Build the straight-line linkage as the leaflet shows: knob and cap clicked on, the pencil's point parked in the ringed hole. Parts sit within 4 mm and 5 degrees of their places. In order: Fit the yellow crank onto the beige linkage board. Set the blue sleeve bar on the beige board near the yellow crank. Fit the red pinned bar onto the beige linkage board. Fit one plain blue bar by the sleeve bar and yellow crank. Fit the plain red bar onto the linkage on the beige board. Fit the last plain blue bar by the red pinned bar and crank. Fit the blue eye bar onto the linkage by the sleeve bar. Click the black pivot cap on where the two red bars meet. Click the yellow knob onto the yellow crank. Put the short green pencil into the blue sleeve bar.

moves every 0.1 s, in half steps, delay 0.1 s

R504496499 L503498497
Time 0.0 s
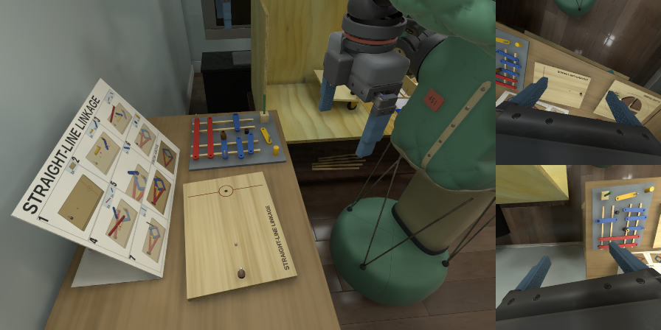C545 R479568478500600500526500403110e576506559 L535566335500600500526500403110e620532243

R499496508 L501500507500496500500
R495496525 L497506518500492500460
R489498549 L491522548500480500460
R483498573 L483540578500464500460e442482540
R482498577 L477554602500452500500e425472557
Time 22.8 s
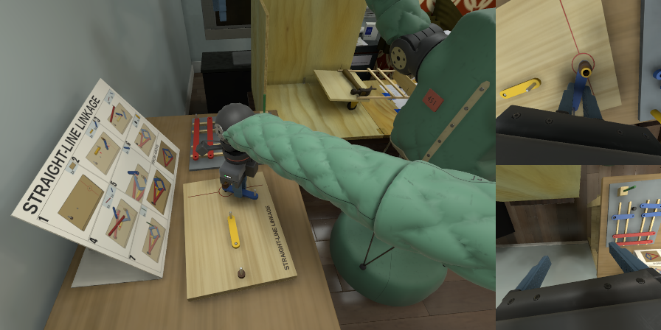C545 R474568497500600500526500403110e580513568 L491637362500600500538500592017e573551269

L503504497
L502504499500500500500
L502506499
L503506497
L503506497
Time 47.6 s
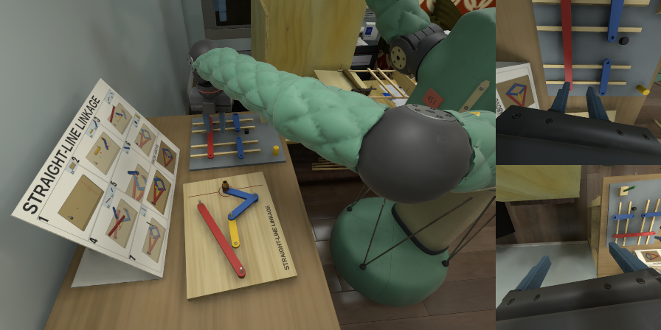C545 R474568497500600500526500403110e580513567 L470622416501600500600499497032e546554315

L465506612501472502500
L471512586501482502500
L480522557
L491522526
L498514510501500502500
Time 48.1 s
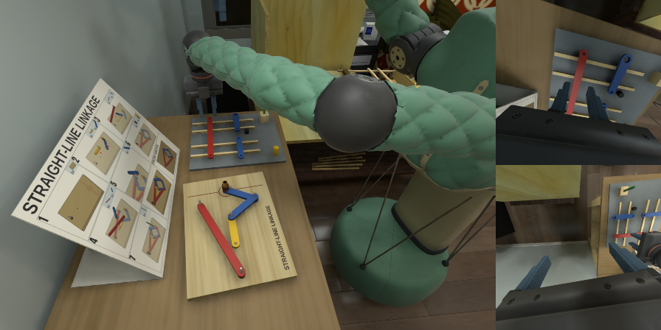C545 R474568497500600500526500403110e580512567 L463627436501600500599499511032e540558336

L502504499
L503500497
hold
hold
hold
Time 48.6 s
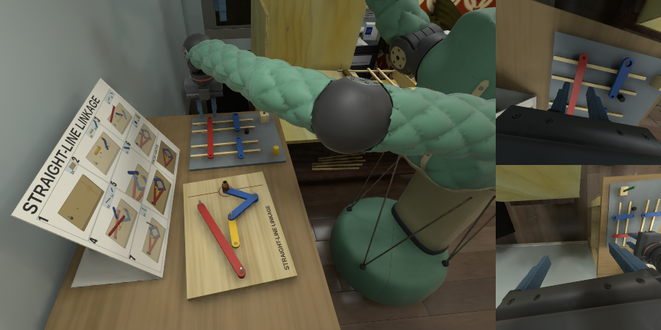C545 R474568497500600500526500403110e580513567 L463628437500600500599500511032e540559336

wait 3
L503496497
hold
L503496497
hold
hold
L503506495
L503518492
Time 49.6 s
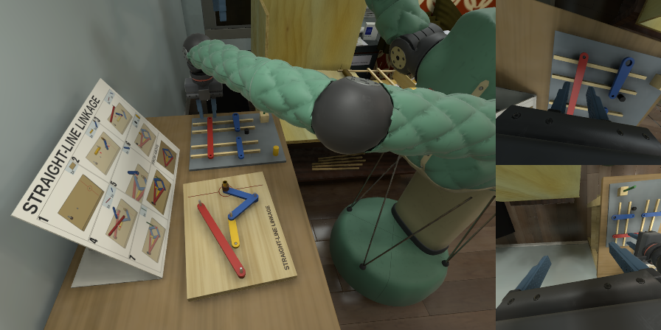C545 R474568497500600500526500403110e580513567 L463628436500600500599500511032e540559336

L504534489
L504542489e492528509
L503540495
L502528499
L503518500
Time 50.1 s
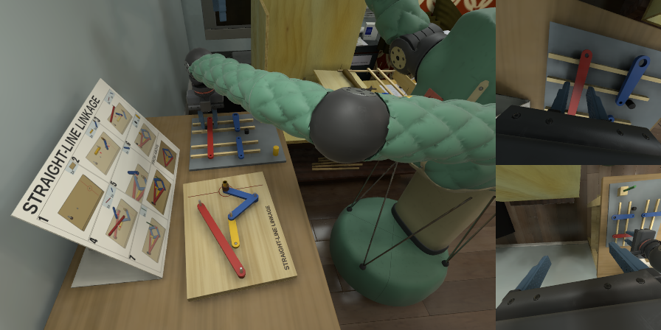C545 R474568497500600500526500403110e580513567 L464638435500600500599500511032e540562334

L503506497
hold
hold
L503496500500500500468
hold
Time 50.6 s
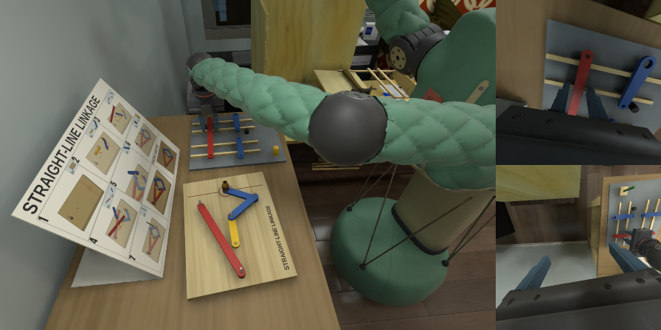C545 R474568497500600500526500403110e580513567 L464640434500600500599500511032e539564334

hold
hold
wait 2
L502488499
L505476493
L515456466500502500500
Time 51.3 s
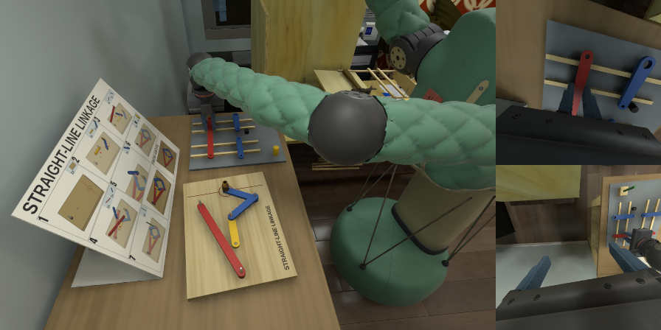C545 R474568497500600500526500403110e580513567 L464639434500600500599500511017e539564334

L529444430500506500500
L542448395500510500500
L551462372500512500500
L554474361500512500500e543488381
L555478362500514497500e551492379
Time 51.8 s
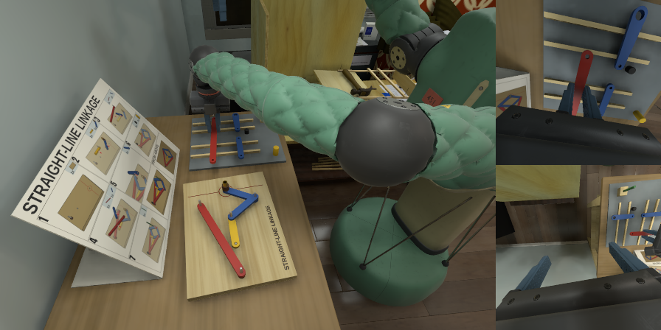C545 R474568497500600500526500403110e580513567 L471629415499600500600501505017e546557314

L557482364500514497500e554496388
L557484361499514498500
L556486359499514498500
L554490361499514498500
L554492364499512498500e573514400
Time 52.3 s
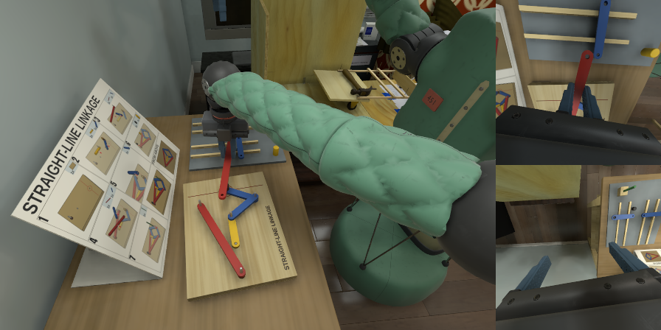C545 R474568497500600500526500403110e580513568 L486624377499600500600501492017e567554276

L555496362499510498500e578510406
L552502373500508500500e577514415
L545510393500506500500e565520431
L531520426499504498500
L515526463
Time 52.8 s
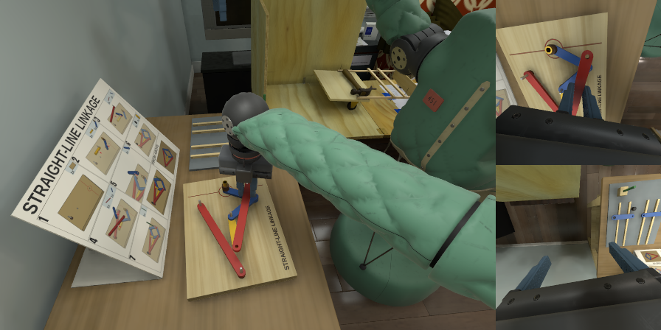C545 R474568497500600500526500403110e580513568 L497625348499600500599501485017e584556256

L504520489
L502508496500500500500
hold
L504498499
hold
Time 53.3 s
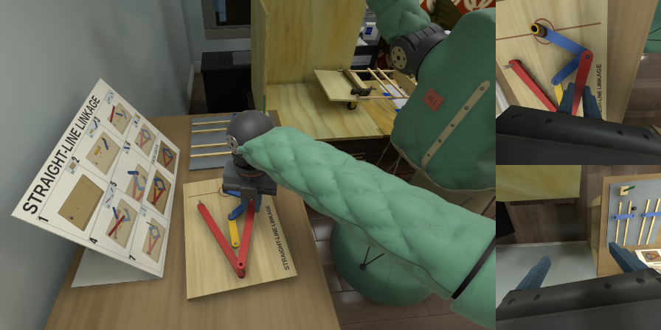C545 R473568497500600500526500403110e580513568 L499629343500600500599500484017e587558253

hold
hold
hold
hold
L503498500
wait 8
L502498499
L500502497
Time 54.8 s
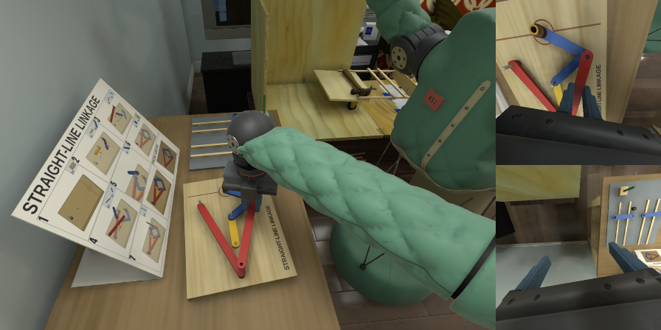C545 R474568497500600500526500403110e580513568 L499629343500600500599500484017e587558253

L500504497
L503504497
L503504497
L502504499
L502504499
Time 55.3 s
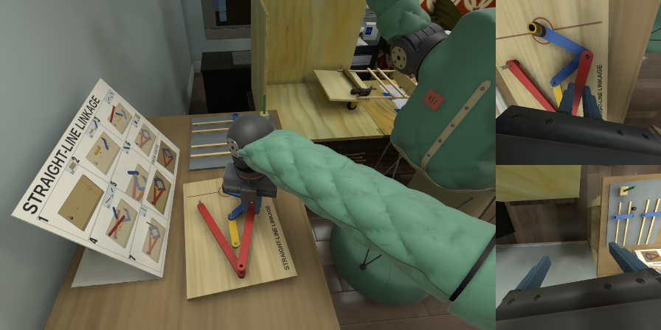C545 R474568497500600500526500403110e580513568 L499631343500600500599500484017e587559253

L503504500
L503504500
L503504500
L502506499503500500500
L502506499
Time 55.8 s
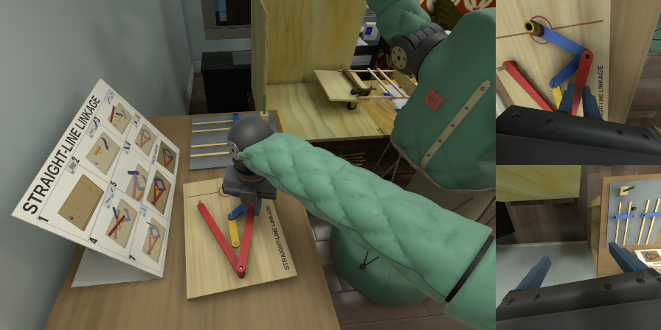C545 R474568497500600500526500403110e580513568 L499633343500600500599500484017e586560253

L502506499
L503506500
L503506500
L503506500
hold
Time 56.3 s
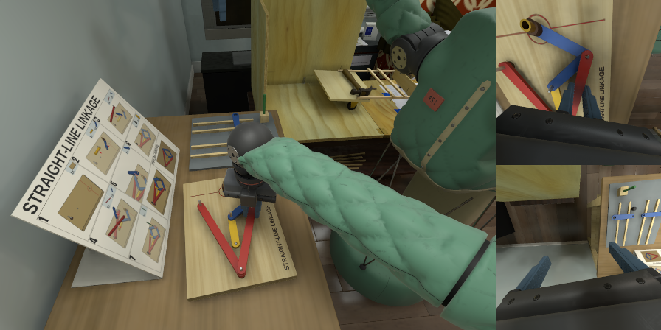C545 R474568497500600500526500403110e580513568 L499635343500600500599500484017e586561253

hold
L503500500500500500511
hold
hold
hold
hold
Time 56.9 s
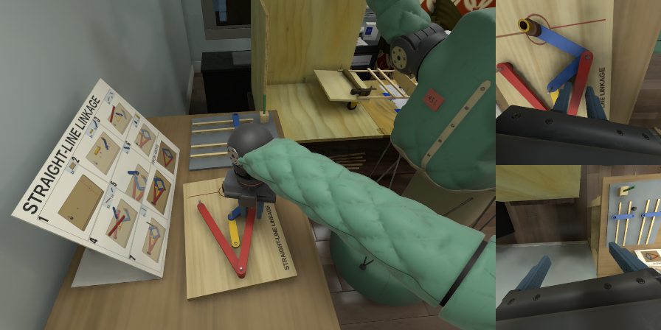C545 R474568497500600500526500403110e580513568 L499636343500600500599500484028e586562253

L503486497
L503474500500500500504
L498452525500496500500e483480520
L493436556500492500500e464466541
L487442595500488500500e443468562
L484462622500484500500e424474584
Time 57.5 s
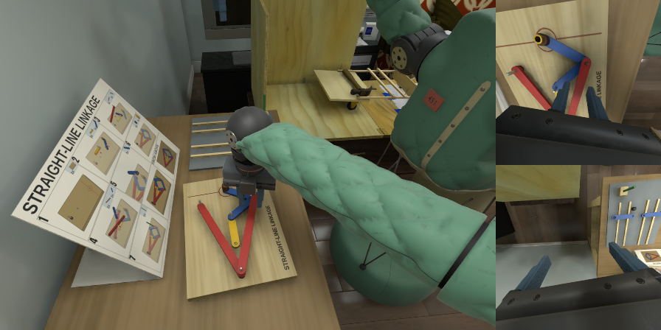C545 R474568497500600500526500403110e580513568 L498628349500600500599500486032e584557257

L483480636500482500500e416482596
L484484643500480500500e414488606
L484492641500480500500e420492609
L484494641501482502500e422496615
L484500628501486502500e432502608
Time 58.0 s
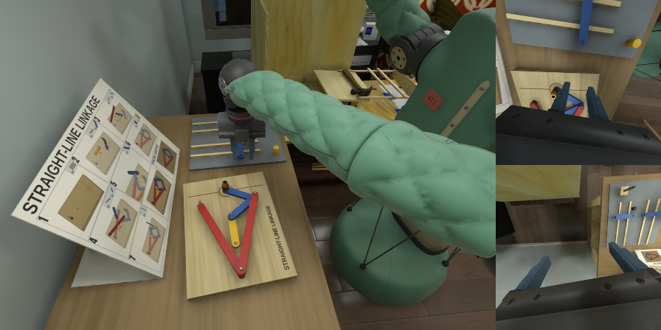C545 R474568497500600500526500403110e580513567 L493622387501600499600499504032e561550286

L487510614501488502500
L491520582
L496526548
L500520518
L503510503
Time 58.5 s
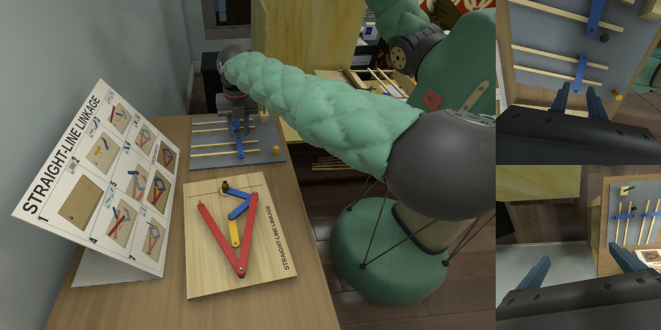C545 R474568497500600500526500403110e580513567 L490627409501600500599500511032e553552301

hold
hold
hold
hold
L502498499
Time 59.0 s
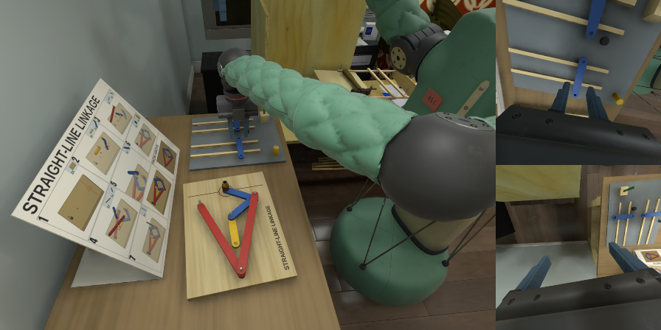C545 R474568497500600500526500403110e580513567 L490628409500600500599500511032e552552301

hold
hold
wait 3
L504508499
L504520499
L504536499
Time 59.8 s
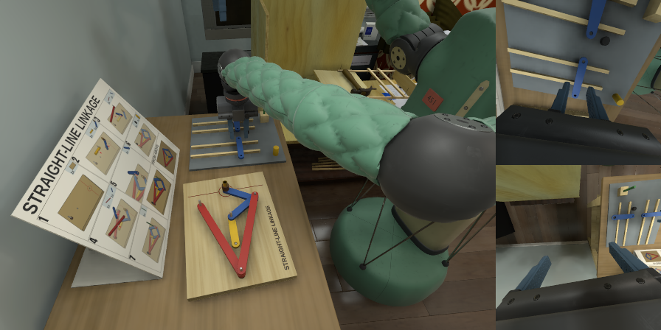C545 R474568497500600500526500403110e580513567 L490630409500600500599500511032e552553301

L503544500
L503542500
L503532500
L503516497
L503506497
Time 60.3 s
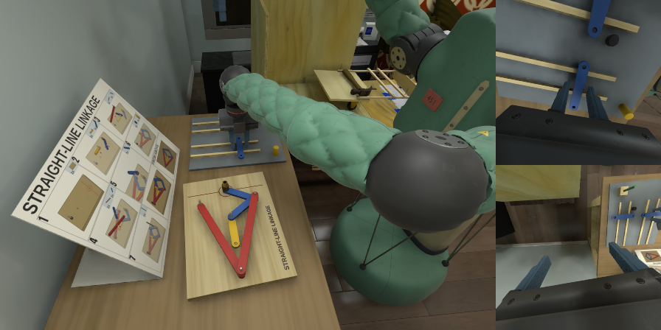C545 R474568497500600500526500403110e580513567 L490640410500600500599500511032e550558301

hold
hold
L502498499500500500468
hold
hold
hold
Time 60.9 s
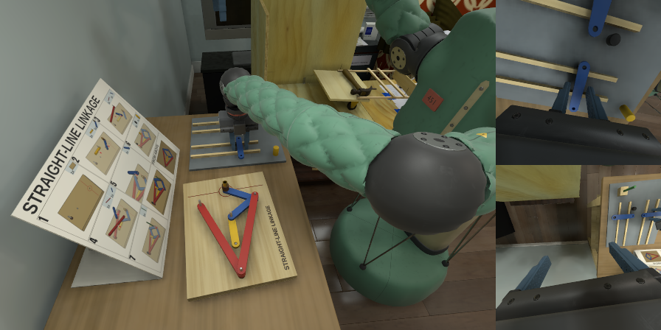C545 R474568497500600500526500403110e580513567 L490640410500600500599500511019e550559301

hold
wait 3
L502488499e495498512
L502478496500498500500
L497456479500488500500
L494444453500474500500
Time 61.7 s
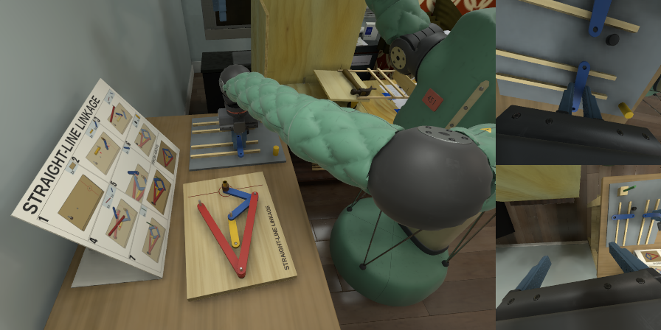C545 R474568497500600500526500403110e580513567 L490636408500600500599500514017e552556300

L486444420500458500500
L482456397500446500500
L477468385500440500500
L476474381500436500500e538484446
L476478381498434501500e538486449
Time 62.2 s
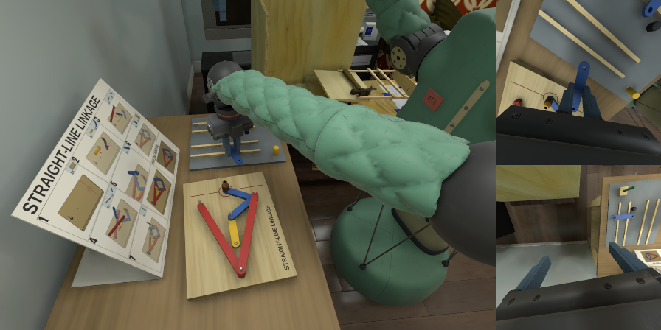C545 R474568497500600500526500403110e580513567 L485626386500600500585499552017e560551288

L479480384498436501500e535496452
L480486385500440500500e532500457
L479490384500444500500
L478500389500456500500
L484512411498472501500
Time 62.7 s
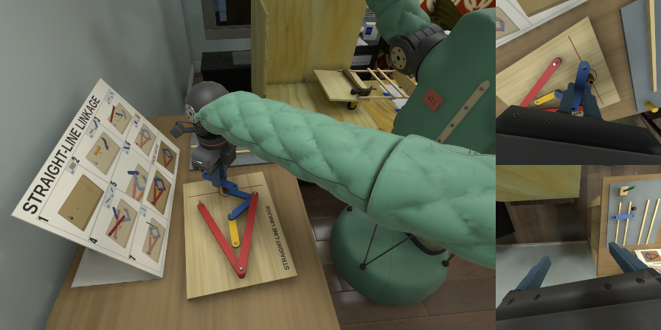C545 R474568497500600500526500403110e580513568 L479623356500600500546499589017e571547273

L490520445498486501500
L497522479
L502514499
L503504500
hold
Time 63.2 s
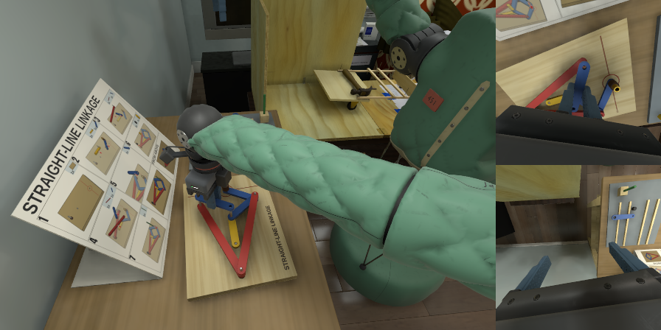C545 R474568497500600500526500403110e580513568 L477628347500600500538500593017e574550268

L503498497
hold
hold
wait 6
L502500499
L502502499
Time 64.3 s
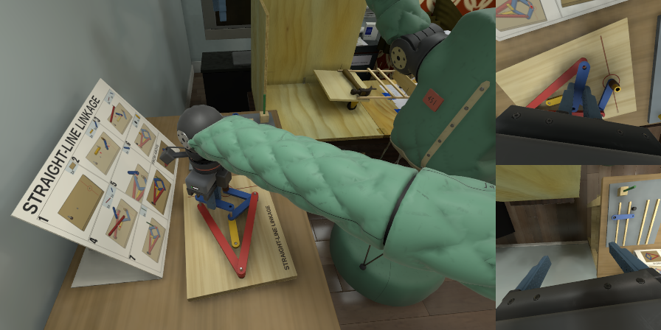C545 R474568497500600500526500403110e580513568 L477628346500600500538500593017e574550268

L503504500
L503504500
L502504499
L502504499
L503504497
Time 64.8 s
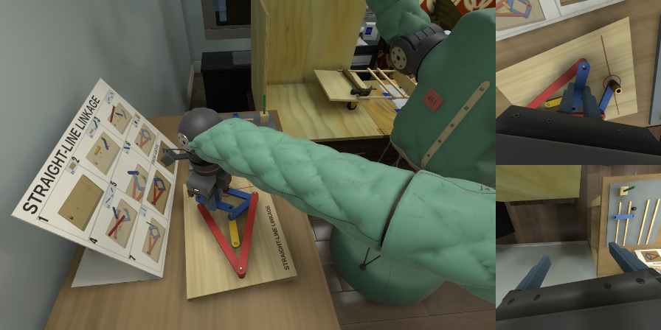C545 R474568497500600500526500403110e580513568 L477630347500600500538500593017e574551268

L504504499501502502500
L502504499
L502506499
L502508499
L503508500
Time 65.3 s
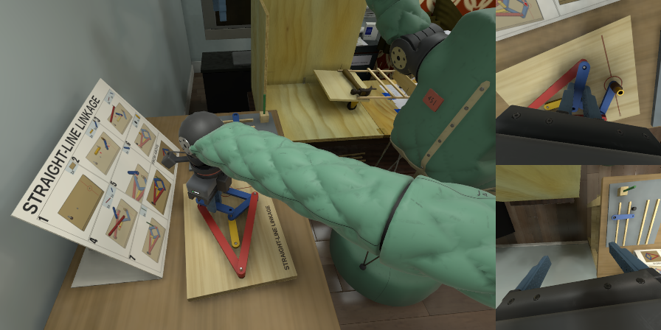C545 R474568497500600500526500403110e580513568 L477632347499600500539500592017e574553268

L502506499
L503506497
L503508497
L504508499
L503506500
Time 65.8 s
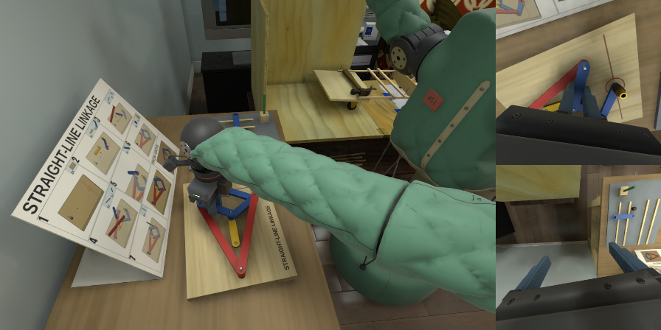C545 R474568497500600500526500403110e580513568 L477635346499600500539500592017e574554268

L502504499
hold
hold
L502500499500500500511
hold
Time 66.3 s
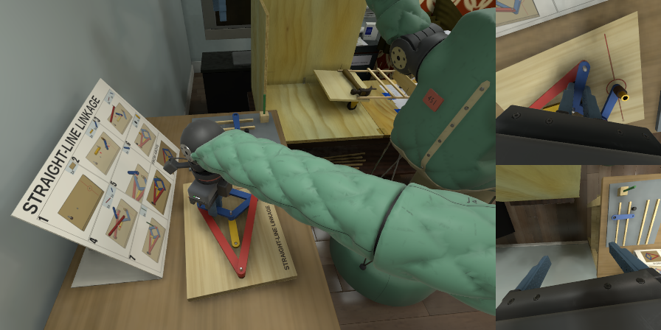C545 R474568497500600500526500403110e580513568 L477636346500600500538500592017e573554268

hold
hold
L503496500
L503488500
L504478502500500500507
L504458517500506500500e492482518
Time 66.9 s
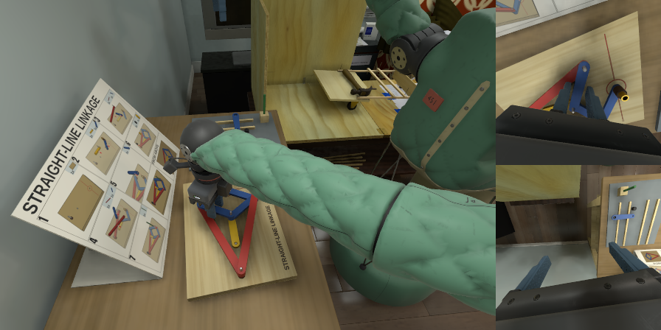C545 R474568497500600500526500403110e580513568 L476635347500600500538500592035e573554268

L507442539500512500500
L509444577500524500500
L512460609500536500500
L514480623500542500500
L515484630500546500500e443502578
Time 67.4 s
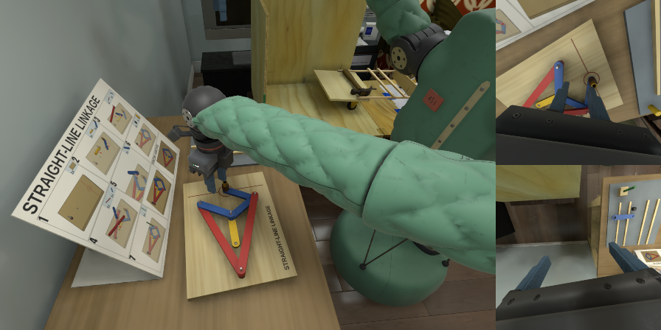C545 R474568497500600500526500403110e580513568 L478625361500600500552500585035e569548275

L515488624500546500500e446502581
L516488629501548502500e444506585
L515492624500546500500e447514585
L513492626500546500500e448516590
L515496630500546500500e449518597
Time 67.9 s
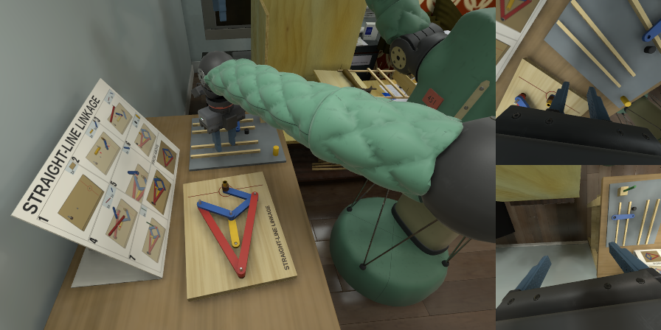C545 R474568497500600500526500403110e580513567 L481622398500600500585500553035e555548299

L515496627500544500500e452520600
L513500626502540499500e457520600
L513502626503538500500
L513506616501530502500
L513512597501520502500
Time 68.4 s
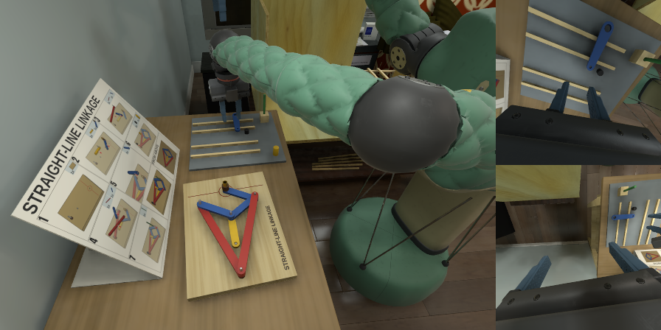C545 R474568497500600500526500403110e580513567 L484622428501600500598499521035e546550319

L509518566501510502500
L506522534
L505518512500500500500
L504508502
L502500499
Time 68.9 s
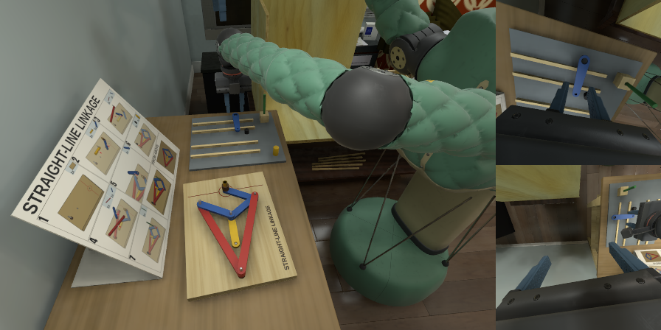C545 R474568497500600500526500403110e580513567 L486628443500600500599500512035e542553331

hold
hold
hold
hold
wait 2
L503496497
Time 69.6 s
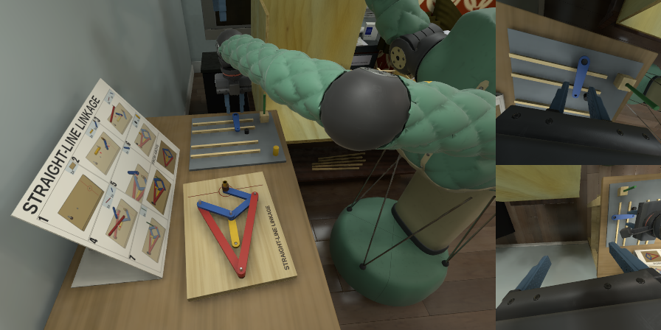C545 R474568497500600500526500403110e580513567 L486628443500600500599500512035e542554332

hold
L503496497
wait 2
L504506499
L504518499
L504534499500502500500
L504544499
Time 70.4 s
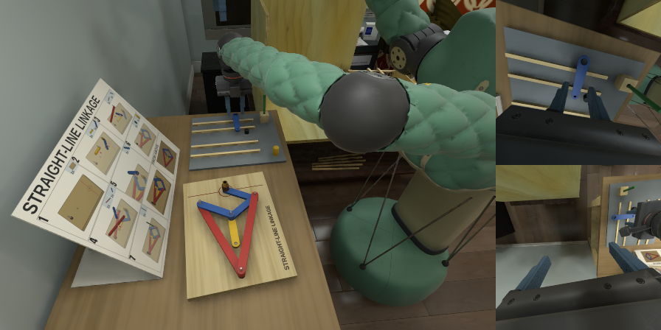C545 R474568497500600500526500403110e580513567 L486632443500600500599500512035e542556331

L506542500
L504530499
L504516499
L502508499
L502500499
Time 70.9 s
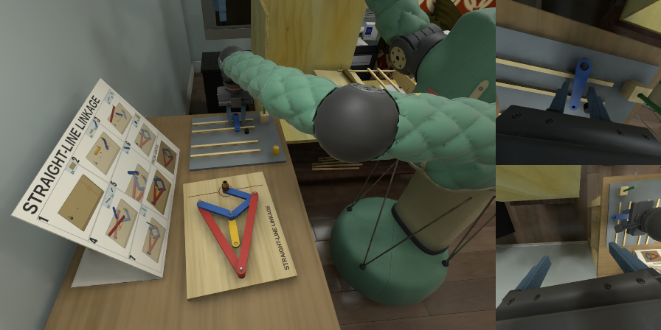C545 R474568497500600500526500403110e580513567 L487639443500600500599500511035e541560331

hold
L502496499501500502465
hold
L503498497500500500500
L504498499
hold
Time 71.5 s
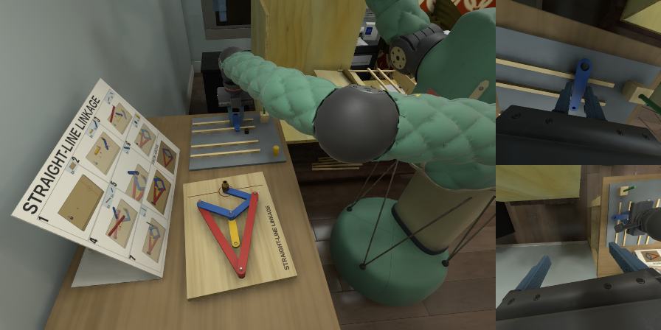C545 R474568497500600500526500403110e580513567 L486640443500600500599500511020e541560331

hold
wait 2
L502490499
L500478494
L499458472497508500500e505484493
L497442442493518501500e512470477
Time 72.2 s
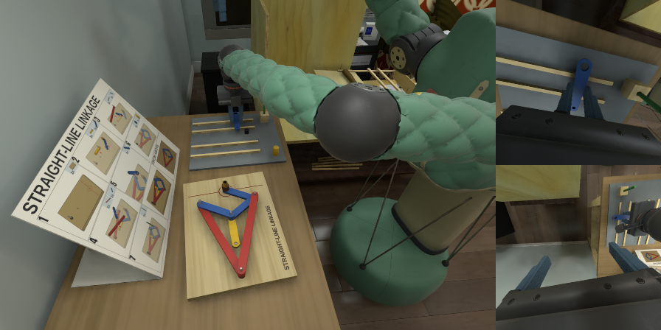C545 R474568497500600500526500403110e580513567 L486637443500600500599500511020e541559331

L494440407489528499500
L490454384486536499500
L485464370483542502500
L486470367481546503500
L485474370483546504500e529484433
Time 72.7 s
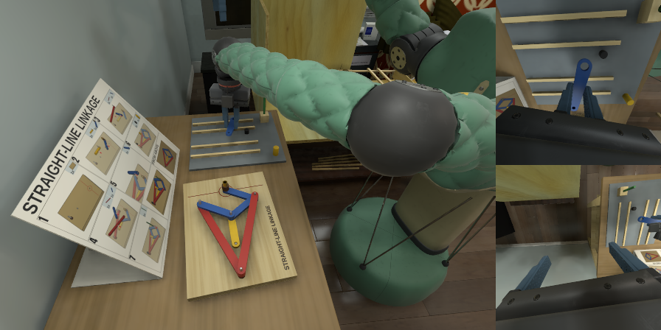C545 R474568497500600500526500403110e580513567 L483626416497599489598501480020e547551316

L484476368483546504500e533482432
L484476368482544507500e538484428
L484478368484542509500e541488425
L483482367487542509500
L484488371488536508500
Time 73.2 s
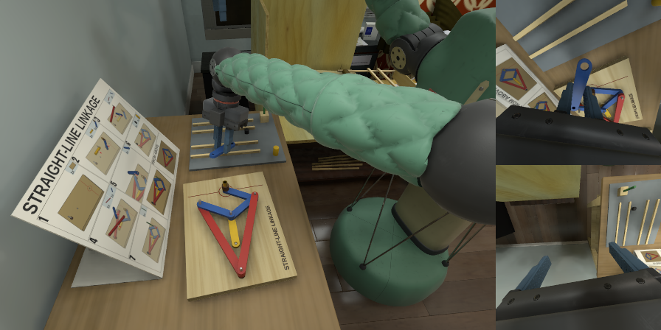C545 R474568497500600500526500403110e580513567 L479621382484596478582500443020e558544295

L486498386491526508500
L489508404494518505500
L493518440
L499520474
L502514496
